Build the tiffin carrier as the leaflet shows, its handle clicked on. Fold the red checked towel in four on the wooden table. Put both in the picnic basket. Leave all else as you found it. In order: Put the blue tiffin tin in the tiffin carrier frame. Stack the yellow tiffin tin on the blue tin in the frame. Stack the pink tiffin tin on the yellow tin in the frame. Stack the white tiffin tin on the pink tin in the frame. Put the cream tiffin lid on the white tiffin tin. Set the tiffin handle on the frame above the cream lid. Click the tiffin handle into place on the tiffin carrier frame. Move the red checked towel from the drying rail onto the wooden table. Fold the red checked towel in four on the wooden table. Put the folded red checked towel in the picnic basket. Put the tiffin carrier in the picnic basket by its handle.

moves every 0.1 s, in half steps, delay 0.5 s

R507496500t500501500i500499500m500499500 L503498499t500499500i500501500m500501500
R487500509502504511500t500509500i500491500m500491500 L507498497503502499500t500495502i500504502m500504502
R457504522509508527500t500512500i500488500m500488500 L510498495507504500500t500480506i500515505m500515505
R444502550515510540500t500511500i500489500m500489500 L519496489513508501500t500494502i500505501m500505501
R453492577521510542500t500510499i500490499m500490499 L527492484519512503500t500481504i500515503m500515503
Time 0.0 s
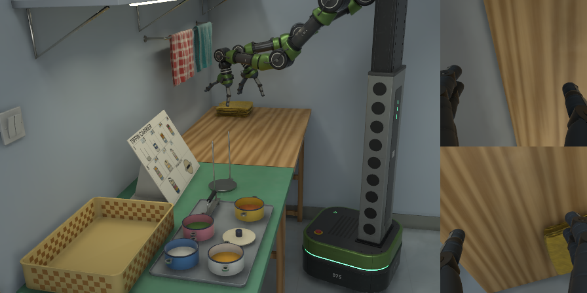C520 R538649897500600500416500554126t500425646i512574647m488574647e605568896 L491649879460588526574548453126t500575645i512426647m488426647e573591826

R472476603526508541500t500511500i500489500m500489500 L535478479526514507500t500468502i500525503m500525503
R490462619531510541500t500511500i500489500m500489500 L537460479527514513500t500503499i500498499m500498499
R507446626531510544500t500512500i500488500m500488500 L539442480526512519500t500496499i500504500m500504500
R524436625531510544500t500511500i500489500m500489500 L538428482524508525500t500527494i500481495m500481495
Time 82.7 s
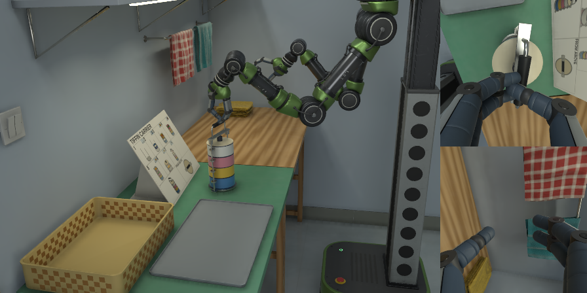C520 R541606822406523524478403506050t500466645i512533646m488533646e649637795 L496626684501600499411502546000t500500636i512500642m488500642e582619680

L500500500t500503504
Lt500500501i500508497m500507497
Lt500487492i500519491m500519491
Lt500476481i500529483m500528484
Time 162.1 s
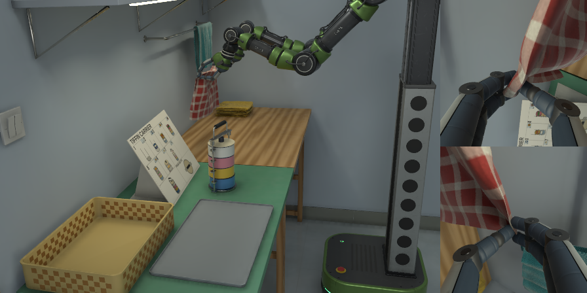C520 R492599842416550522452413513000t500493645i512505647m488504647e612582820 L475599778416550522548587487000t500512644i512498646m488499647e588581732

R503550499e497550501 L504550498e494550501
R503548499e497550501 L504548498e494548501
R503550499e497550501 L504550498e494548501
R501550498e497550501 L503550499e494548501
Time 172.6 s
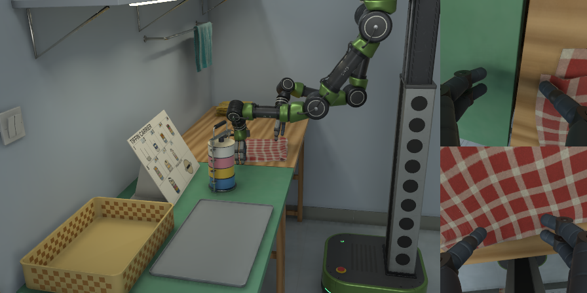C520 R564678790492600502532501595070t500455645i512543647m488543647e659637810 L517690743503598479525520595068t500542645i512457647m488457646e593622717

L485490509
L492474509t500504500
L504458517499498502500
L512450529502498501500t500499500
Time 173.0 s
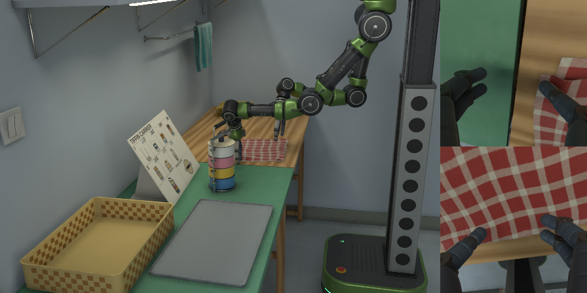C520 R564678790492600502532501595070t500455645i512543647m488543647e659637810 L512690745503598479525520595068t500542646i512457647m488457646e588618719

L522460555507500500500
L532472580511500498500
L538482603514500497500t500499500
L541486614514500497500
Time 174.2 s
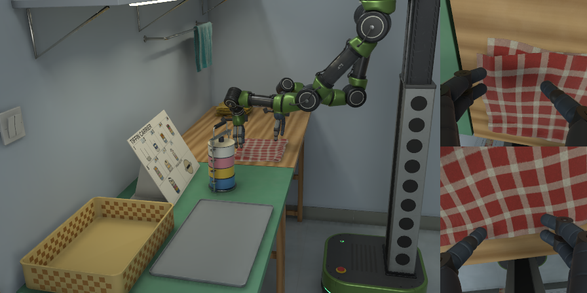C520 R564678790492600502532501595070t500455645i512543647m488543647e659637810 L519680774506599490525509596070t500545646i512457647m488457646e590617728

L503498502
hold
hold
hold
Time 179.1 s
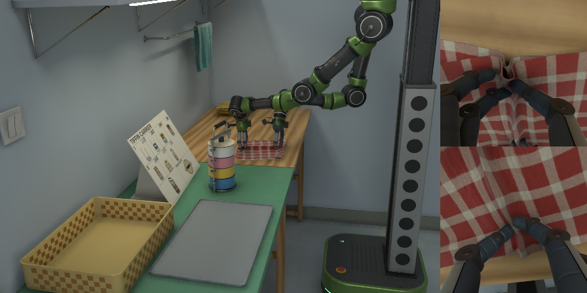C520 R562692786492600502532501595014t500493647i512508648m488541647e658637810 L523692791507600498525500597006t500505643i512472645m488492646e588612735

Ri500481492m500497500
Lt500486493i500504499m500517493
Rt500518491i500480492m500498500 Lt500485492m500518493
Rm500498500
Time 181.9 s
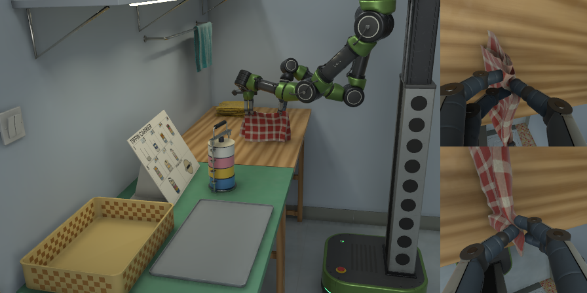C520 R571658819493594535530469590000t500499646i512509649m488521644e658637812 L533658829509595531524468592001t500504644i512480644m488492648e593613743

R479558406515506488500 L478556405518500495500
R478558408514504490500 L479558406517498496500
R478558408514504490500 L480560409517498499500
R480556413514502493500 L481556414514498500500
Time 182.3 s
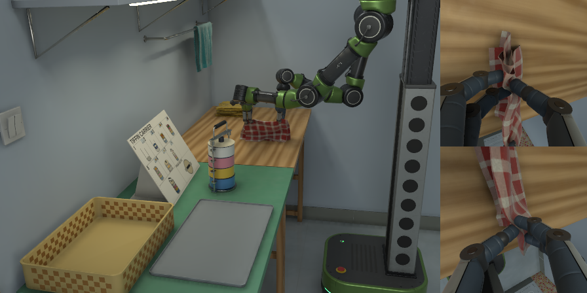C520 R567669808505588547529454584000t500499646i512509649m488521644e652636808 L530669818514588545522453586000t500504644i512481644m488491648e593617734

R484552421510502495500 L483550423514498500500
R487542435507500497500 L485540434t500485492
R490530449504500498500t500517490 L490530449
R494518465t500510493i500484492m500502500 L494516465502500501500t500491495i500498500m500513494
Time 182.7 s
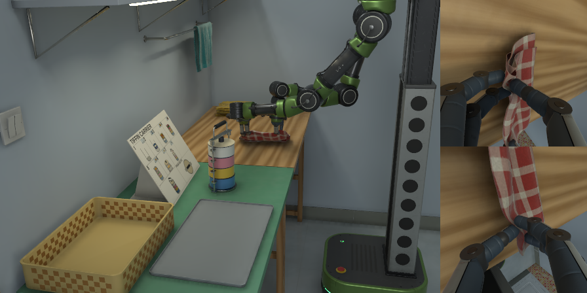C520 R563679793512583555528444578000t500499646i512509649m488521644e643633802 L526679802516583554520444580000t500503644i512481644m488491648e591618726

Rt500489499i500504497m500508501 L497508482t500511501i500491502m500494499
R502502494499500502500t500470500i500522498m500514502 Lt500529502i500485502m500477499
Rt500467500i500527498m500513502 Lt500533502i500485502m500472499
Rt500473500i500524499
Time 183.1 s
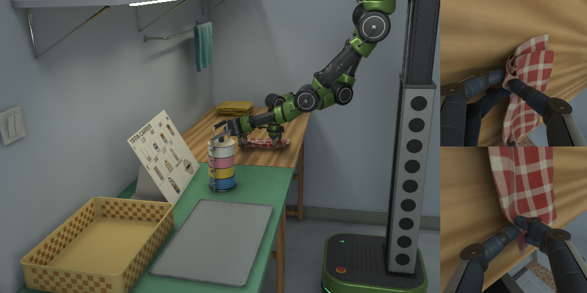C520 R560687781515579560526438574000t500499646i512509649m488521644e636629795 L523687790516579559520439576000t500503644i512481644m488491648e586616722

Rt500487500
R502500501i500505500
Rt500495500 Li500495501
R501500498t500494500 L504498498m500496501
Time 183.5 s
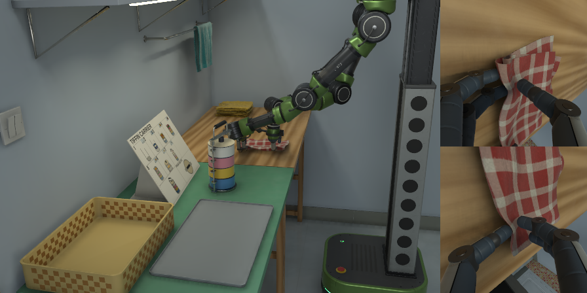C520 R560688778515579560526438574026t500482646i512519647m488530646e635629794 L522688788516579560520438576027t500520646i512471646m488481647e584614721

R499494494498502499500t500493501 L504492493i500495501
R497486486496502500500t500493501 L503484485497500501500i500494501m500495501
R495476478493500500500t500493501 L499474476493500500500i500495500
R493464470485500505500 L496462469485502502500i500498500m500499500
R494454465476500508500t500501500 L496454466473502504500i500502500m500502500
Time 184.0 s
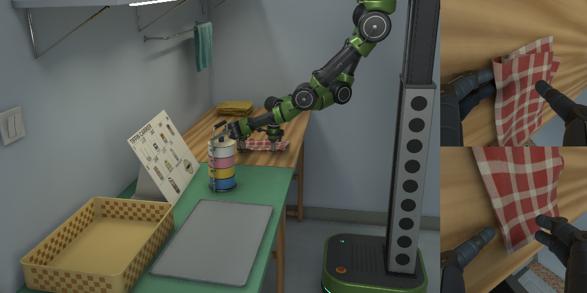C520 R560688778515579560527439574052t500467645i512537646m488535646e635629794 L522688788515579560520438576054t500537646i512467646m488466646e584614721

R496454476460498515500t500503500 L496452476457502508500i500503500
R502458494445498519500 L500456493441502510500
R506466513434498524500t500502500 L505464510431502511500
R510470525433498526500 L507468526428502509500
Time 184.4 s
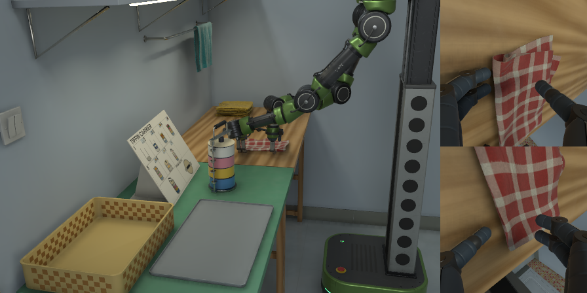C520 R559686776516580558527440575058t500461646i512537647m488535646e634628793 L522686786515580558520440577058t500537646i512462647m488462647e587617719

R510476528443498523500 L508474529439502506500
R508482524458498518500 L505480525454502506500
R505488515474500512500 L505488515472500503500
R503494507
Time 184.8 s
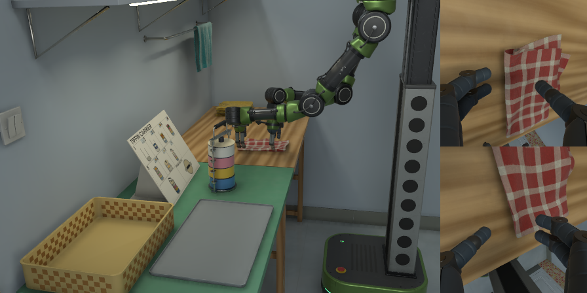C520 R558678771507593536530463588057t500462646i512536647m488535646e641632799 L521678781512593535523463590057t500537646i512463647m488464647e592621721

hold
hold
hold
R498502518500506500500t500502500i500498500m500499500
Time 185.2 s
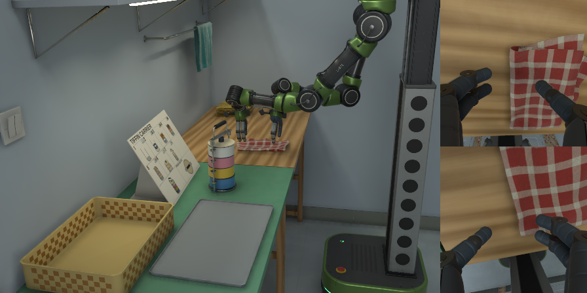C520 R559675775494600505532497595057t500462646i512536647m488535646e651636807 L522674784508600501525497597057t500537646i512464647m488464647e591617730

R494502539501512498500
R486504574499524497500t500508498i500494499m500494499
R480504601498534496500t500503499i500498500m500498500
R476506622498540496500t500509498i500493499m500493499
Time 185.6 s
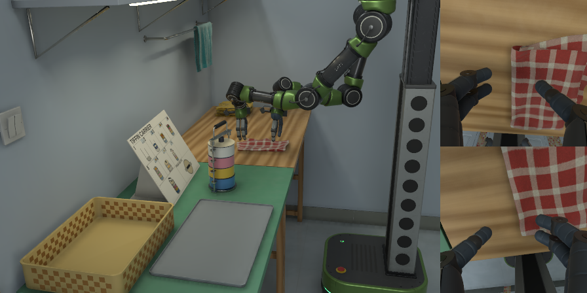C520 R559674775493600502532501595057t500462646i512536647m488535646e652636807 L522674785508600498525500597057t500537646i512464647m488464647e591617731

R472508629498544496500t500498501i500500501m500501501
R461510627499546497500t500498501
R445514619499546497500
R424518601499544497500i500501500
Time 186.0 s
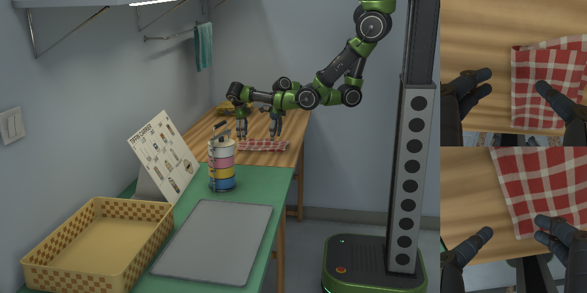C520 R557675783494600502540501591049t500467645i512533646m488533646e652636809 L522674785508600498525500597057t500537646i512464647m488464647e591617731

R403524581499542497500
R391528556499538497500
R390530539499534497500
R411530524501524498500
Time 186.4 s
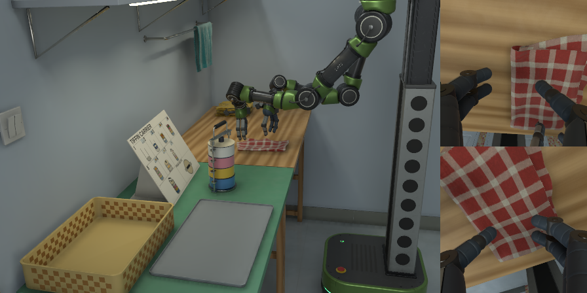C520 R552676805497600501563501578048t500467645i512532647m488532647e649635813 L522674785508600498525500597057t500537646i512464647m488464647e591617731

R439530513500516500500
R467532507
R483534501499506502500
R493536500
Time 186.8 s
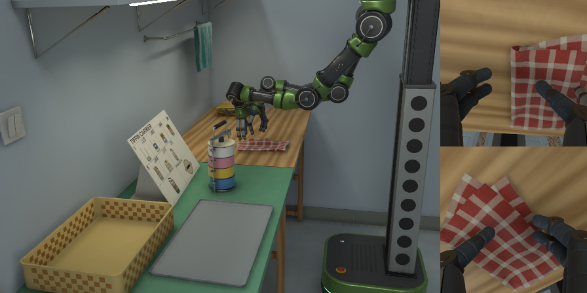C520 R536681818500600500580500560049t500467645i512532647m488533647e633629817 L522674785508600498525500597057t500537646i512464647m488464647e591617731

R498536499
R501524498502500501500
hold
R503502499
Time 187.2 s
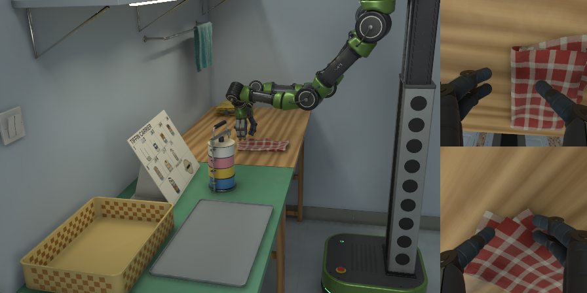C520 R525687821501600500585499553049t500467645i512532647m488533647e625625818 L522674785508600498525500597057t500537646i512464647m488464647e591617731

Rt500504500i500496500m500496500
Rt500512500i500488500m500488500
Ri500488500
Rt500512500i500488500m500488500
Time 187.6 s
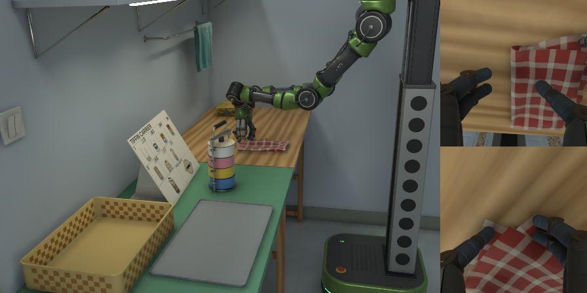C520 R524692821500600500586500551049t500467645i512533647m488533647e624624818 L522674785508600498525500597057t500537646i512464647m488464647e591617731

Rt500503499i500497499m500497499
Rt500510497i500492498m500492498
Rt500516494i500488496m500488496
Rt500516494i500487496m500487496
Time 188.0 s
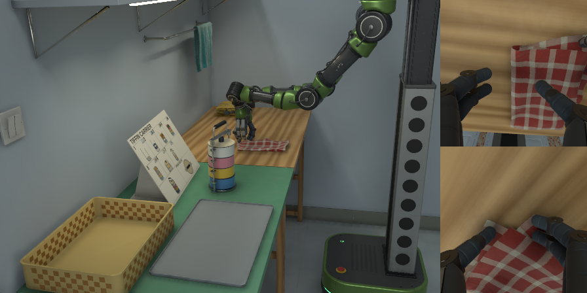C520 R524692821500600500586500551037t500473645i512527647m488527647e624624818 L522674785508600498525500597057t500537646i512464647m488464647e591617731

Rt500511496i500490497m500490497
Rt500506498i500493498m500493498
Rt500502500i500498500m500497500
Rt500498502i500501501m500499501
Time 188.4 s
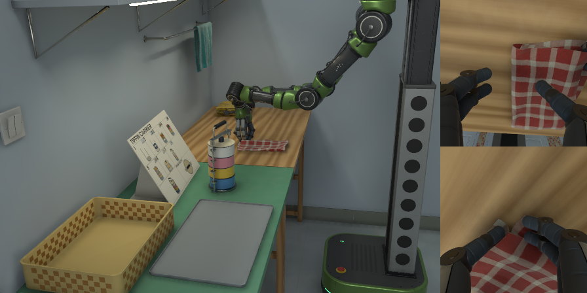C520 R524692821500600500586500551018t500483644i512518646m488519645e624625818 L522674785508600498525500597057t500537646i512464647m488464647e591617731

Rt500496503i500503502m500501502
Rt500496503i500504502m500502501
Rt500496503m500503502
Rt500497502i500503502
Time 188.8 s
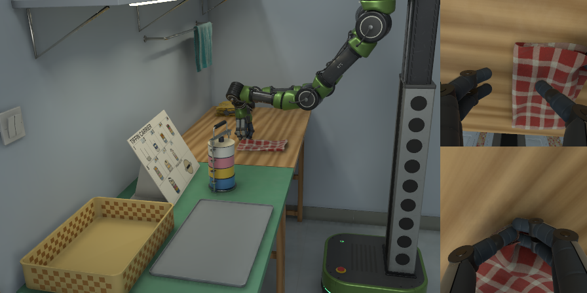C520 R524692821500600500586500552000t500496640i512506642m488508643e624625818 L522674785508600498525500597057t500537646i512464647m488464647e591617731

Rt500497501
Rt500498501
Rt500498501
Rm500502501
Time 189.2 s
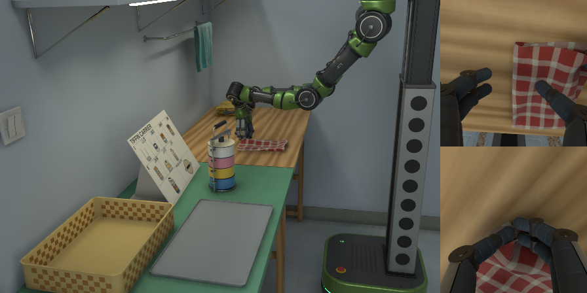C520 R524692821500600500586500552001t500492643i512509644m488510645e624625818 L522674785508600498525500597057t500537646i512464647m488464647e591617731

R503498499i500501501
R503484499
R504466498t500498501
R512450496500496500500t500493501i500506501m500507501
R529446492500492500500t500483501i500516501m500516501
R562450485501484503500t500477500i500523500m500522500
R594456475501476503500t500481500m500518500
R616464460502468504500
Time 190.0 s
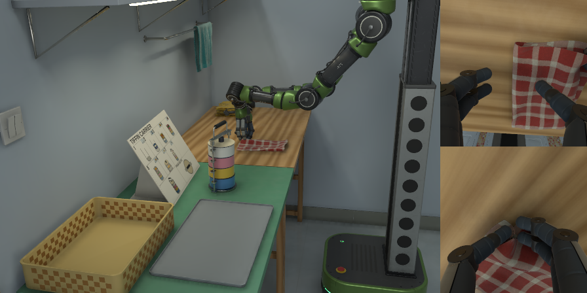C520 R524691821500600500586500552006t500488645i512512646m488512646e624625818 L522674785508600498525500597057t500537646i512464647m488464647e591617731

R618466445503462502500
R605472422503458502500
R585476400502454501500i500501500
R561484382501454503500 L501500498
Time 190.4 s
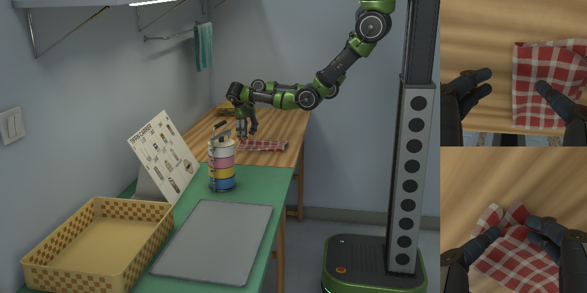C520 R530683820499600501583500556041t500470646i512528647m488528647e629627817 L522674785508600498525500597057t500537646i512464647m488464647e591617731

R544488372501454503500
R535490368502454504500
R530492372502456504500
R526492393501464503500
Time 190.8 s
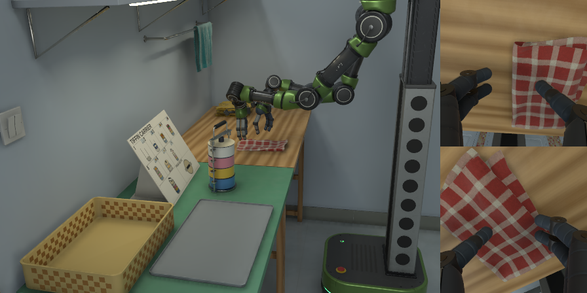C520 R550677808496600502566501575055t500463646i512535647m488535647e649635813 L522674785508600498525500597057t500537646i512464647m488464647e591617731

R519494422499474502500
R512496455
R506498480500494500500
hold
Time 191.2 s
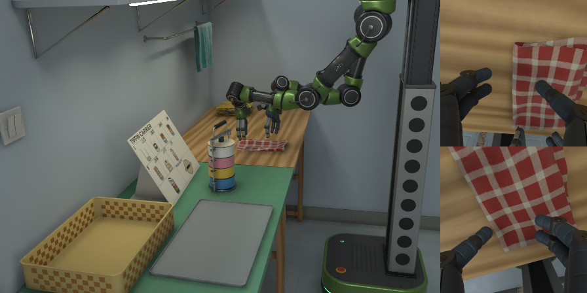C520 R557675786494600503543500590056t500463646i512536647m488535647e652636809 L522674785508600498525500597057t500537646i512464647m488464647e591617731

hold
hold
R505512510 L504510505
R507526519 L506524513
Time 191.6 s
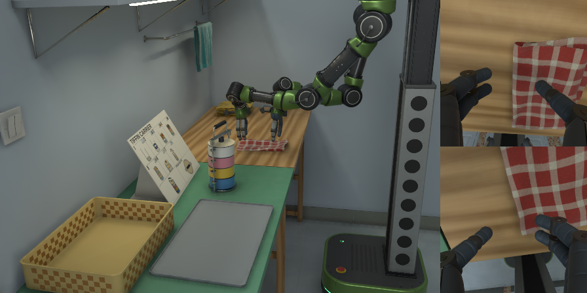C520 R559674776493600502533501595056t500463646i512536647m488535647e652636807 L522674785508600498525500597057t500537646i512464647m488464647e591617731

R510542533 L508542521
R511550538 L508550524500502500500
R512552536 L508552521
R510548528499500502500 L505546518
R507542514 L505540510
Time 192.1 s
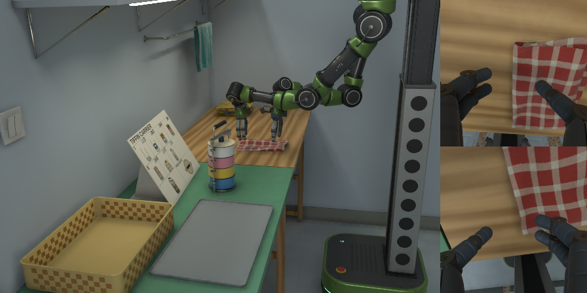C520 R559675776493600502532500595056t500463646i512536647m488535647e653636807 L522675785508600498525500597057t500537646i512464647m488464647e591617731

R505536508 L504536505
R503532502 L504534500
R502530501 L503530499
hold
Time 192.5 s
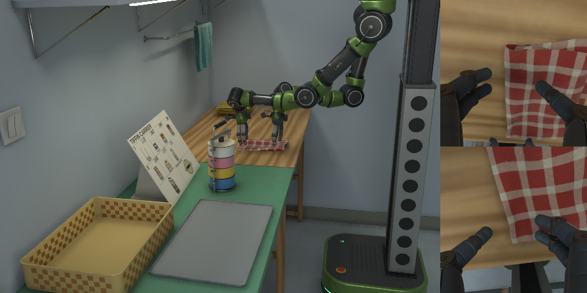C520 R560683781493600502532500595056t500463646i512536647m488535647e655637809 L523683789508600498526500597057t500537646i512464647m488464647e590615733

R503510499 L501508498
hold
Rt500504500i500496500m500496501 Lt500496500i500505500m500505500
Rt500505500i500495500 Lt500495500i500506500
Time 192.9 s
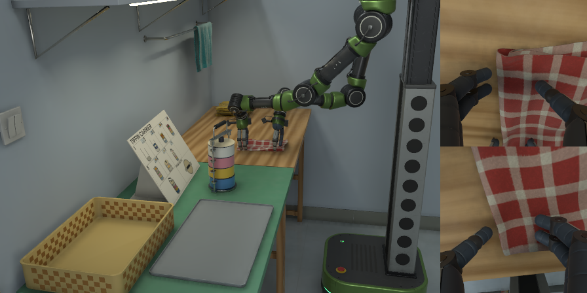C520 R561690783492600501532501595056t500463646i512536647m488535647e657637809 L523690790508600498526500597057t500537646i512464647m488464647e588613735

R501506498t500505500i500495500m500495501 L501504498t500495500m500506500
Rt500505500i500495500 Lt500495500i500506500m500506500
Rt500505500i500495500m500495500 Lt500495500i500506500m500506500
Rt500505500i500495500m500499500 Lt500495500i500506500m500506500
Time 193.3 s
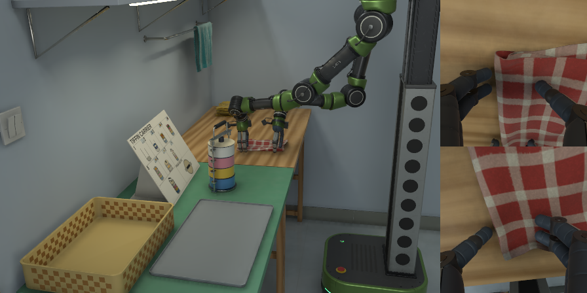C520 R561691783492600502532501595055t500463646i512536647m488535646e657637809 L523692790508600498526500597056t500537646i512464647m488464647e588612735

Rt500506500i500495500 Lt500495500i500506500m500506500
Rt500506500i500495500m500500501 Lt500495500i500506500m500506500
R503506499t500506500i500494500m500500501 Lt500495500i500506500m500506500
Rt500506500i500494500m500500501 Lt500495500i500506500m500507500
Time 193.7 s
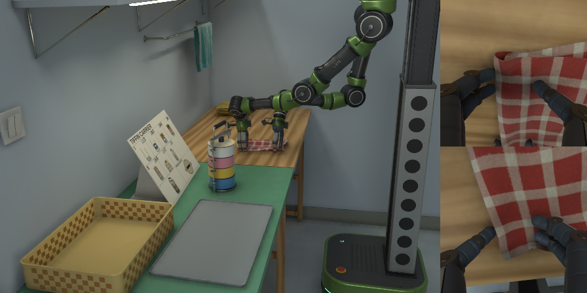C520 R561691784493600502532500595046t500469646i512530647m488534646e657637809 L523691790508600499526499597046t500534646i512469647m488471647e587612735

Rt500506500i500494500 Lt500495500i500506500m500507500
Rt500506500i500494500 Lt500494499i500506499m500507499
Rt500506500i500494500 Lt500494500i500506499m500507499
Rt500506500i500494500 Li500506500m500507499
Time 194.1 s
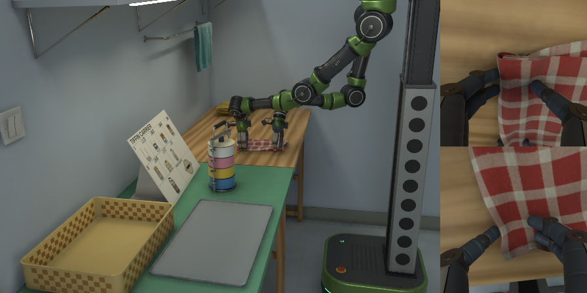C520 R561691783493600502532500595037t500476646i512524647m488535646e657637809 L523691790508600499526499597037t500530646i512476647m488477647e587612735

Rt500506500i500494500 Lt500495500i500505500
Rt500507499i500494499 Lt500501500i500505500m500506500
Rt500507499i500494499 Li500506500m500506500
Rt500507499i500494499 Li500505500m500506500
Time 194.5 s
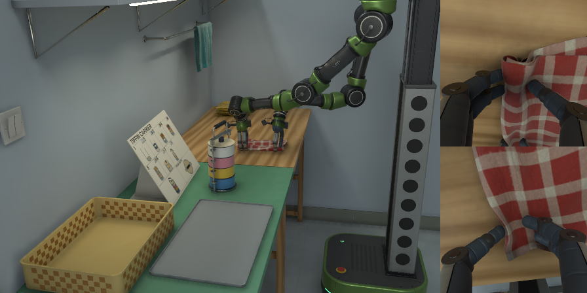C520 R561691783492600502532500595028t500481646i512519647m488535646e657637809 L523691790508600499526499597028t500527646i512482647m488483647e587612735

Rt500506500i500495500m500500501 Li500506500m500507499
Rt500501499i500495500 Li500506499m500507499
Ri500494500 Li500506499m500507499
Ri500493499 Li500506500
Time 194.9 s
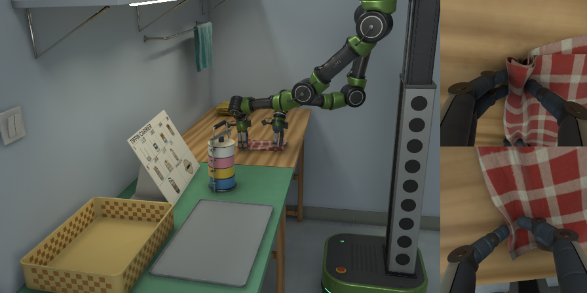C520 R561691783492600502532500595019t500488646i512511647m488535646e657637809 L523691790508600499526499597019t500525646i512488647m488489647e587612735

R503508499t500502499i500493499 Li500505500
Rt500508497i500494497m500496500 Lt500493499i500504498m500505498
Rt500515494i500490495m500491499 Lt500486496i500509495m500510495
Rt500520490i500486492m500486497 Lt500481493i500512493m500514493
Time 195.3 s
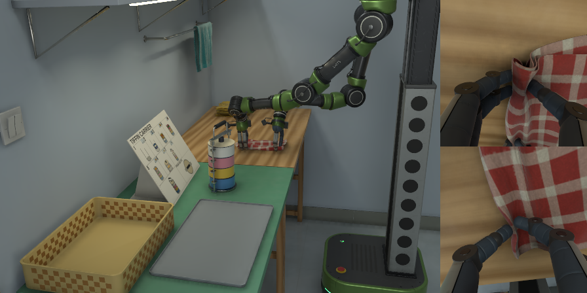C520 R561691783492600502532500595016t500489647i512508647m488536646e657637809 L523691790508600499526499597015t500526645i512494647m488495647e587612735

Rt500518491i500486493m500487498 Lt500483494
Ri500485493
Rt500516492
Ri500484493m500496499
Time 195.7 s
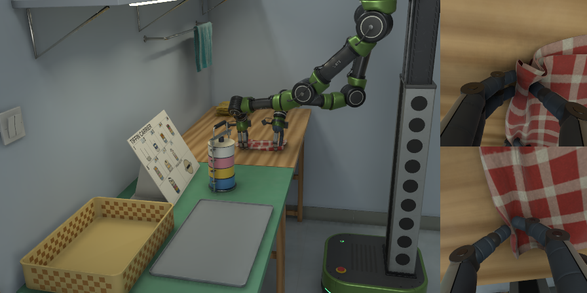C520 R561691783492600502532500595014t500489646i512506647m488535646e657637809 L523691790508600499526499597009t500525645i512499646m488498647e587612735

hold
hold
R506492506 L505488503
R507476514501500498500m500497500 L507474512
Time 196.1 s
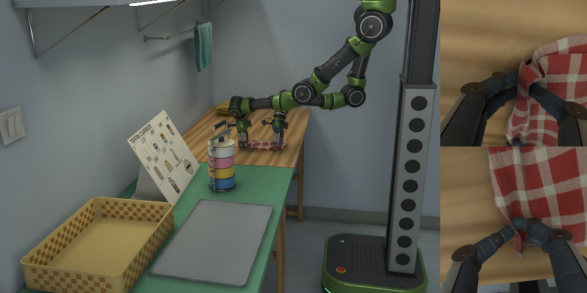C520 R561691783492600502532501595006t500493644i512507647m488524645e657637809 L523692790508600498526499597003t500521644i512500645m488501645e587612735

R511458531504500498500 L510456528503500499500
R515442543507500497500t500515493i500483493m500498500 L512440544507500500500
R516428549m500498500 L515426550
R514418545504500500500i500482493 L516416549504500500500
R512404536502500504500t500515493m500498500 L514402542501500503500
R509390527500500504500i500480492 L510390533500500504500
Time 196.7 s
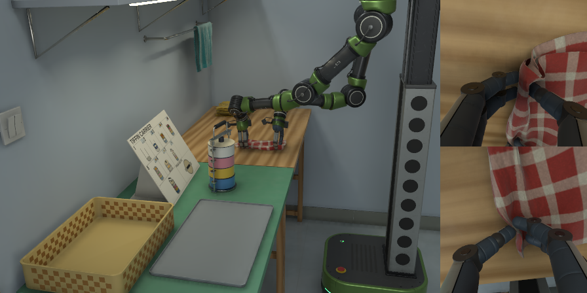C520 R561690784492600502532501595003t500495644i512507647m488522644e658637809 L523690791508600498526500597003t500521644i512500645m488501645e588613735

R507380519498500506500t500515492m500498499 L507380523497498508500
R501378510497500508500t500516492i500479491m500497499 L504378512499498509500
R492380490500500512500 L492378490501496513500
R482382469505500515500 L480380464506496516500
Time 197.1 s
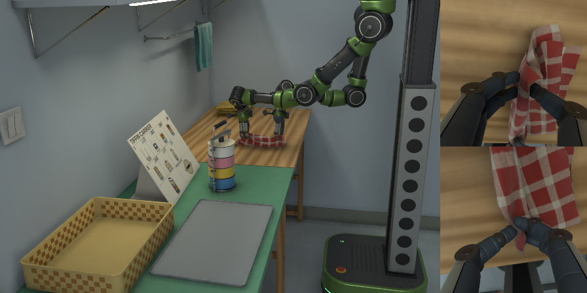C520 R564677793492600505532498595001t500496644i512508648m488520644e659637810 L526677800508600501526497597003t500521644i512500645m488501645e591614737

R471384448508500517500 L470382443510494521500
R467386436511500519500i500478491 L464386430512492522500
R465386432510500521500 L463386424514492523500
R465386432510500521500t500516491 L461388423514492523500
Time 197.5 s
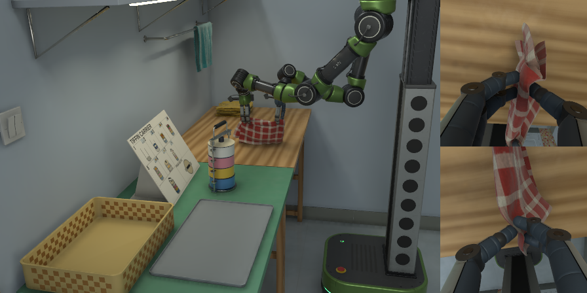C520 R564660796489599504532500595000t500496644i512508648m488519644e657637811 L527660804504600501525498597003t500521644i512500645m488501645e592614739

R464388434510500521500t500517491 L461388423514492523500
R464388434510500521500m500497500 L462388426514492523500
R463388436510500521500 L462388426515492524500
R464388434510500521500 L462388426515492524500
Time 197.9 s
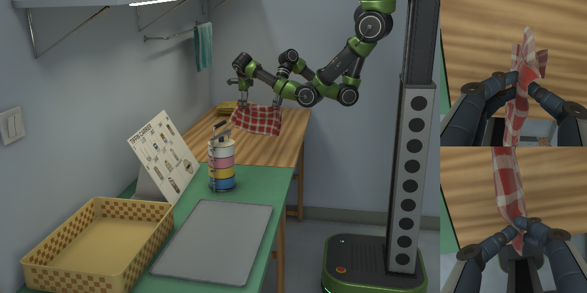C520 R559638788478597509532499595000t500497645i512508649m488519644e645634807 L521637795491599507522495597003t500521644i512500645m488501645e591616734

R466388435510500521500t500517491m500497499 L462388426514492526500
R466388435510500521500 L462388426513492525500
R467390436510500521500 L464392427514490523500
R468394439510500521500t500517491 L465396432512492522500
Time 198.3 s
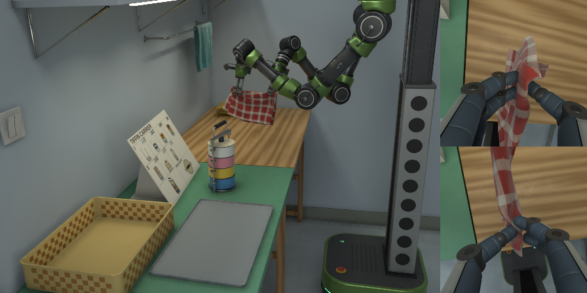C520 R552618777466593515533497594000t500497645i512508649m488519644e632628799 L514618782477596515518490598003t500521644i512500645m488501645e588615728

R475412451508500517500 L472414444511492519500
R480434464506500513500 L478436460507496514500
R490462482 L488464478
Rm500497499
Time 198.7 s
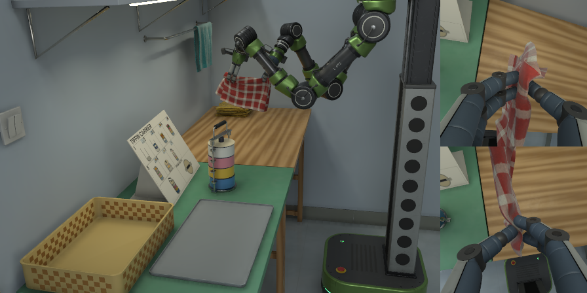C520 R545599766455587521533495594000t500497645i512509650m488518644e620619788 L507599770463590521516483597003t500521644i512500645m488502645e582612722

Rt500517491
L502498504
hold
Ri500477489
